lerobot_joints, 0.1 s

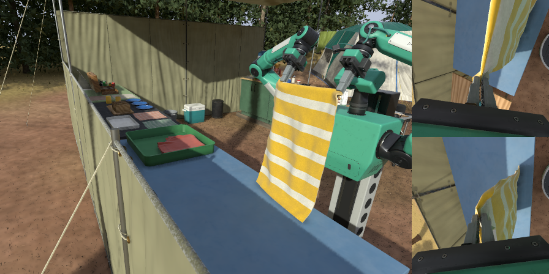R joints 146 37 -83 105 -65 104 -18, 418 -144 540, 53 1 -85, -85 0 -53, 6. L joints 147 34 -85 102 115 -104 -18, 423 119 542, 52 0 -85, -85 1 -52, 5. Torso joints 505. Base. Camera 1278 626 670, -49 -80 -34, -86 51 3
{"right_j1.pos": 146.4, "right_j2.pos": 37.3, "right_j3.pos": -83.4, "right_j4.pos": 104.5, "right_j5.pos": -64.8, "right_j6.pos": 104.5, "right_j7.pos": -18.2, "right_grip.pos": 5, "left_j1.pos": 146.9, "left_j2.pos": 33.8, "left_j3.pos": -84.6, "left_j4.pos": 102.4, "left_j5.pos": 115.4, "left_j6.pos": -103.6, "left_j7.pos": -18.0, "left_grip.pos": 4, "t1.pos": 504.7, "forward.pos": 0.0, "left.pos": 0.0, "turn_left.pos": 0.0}

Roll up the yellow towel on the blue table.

{"right_j1.pos": 146.5, "right_j2.pos": 37.2, "right_j3.pos": -83.4, "right_j4.pos": 104.3, "right_j5.pos": -64.8, "right_j6.pos": 104.9, "right_j7.pos": -18.3, "right_grip.pos": 6, "left_j1.pos": 147.0, "left_j2.pos": 33.9, "left_j3.pos": -84.5, "left_j4.pos": 102.4, "left_j5.pos": 115.4, "left_j6.pos": -103.8, "left_j7.pos": -18.1, "left_grip.pos": 6, "t1.pos": 504.7, "forward.pos": -0.1, "left.pos": 0.2, "turn_left.pos": 0.0}
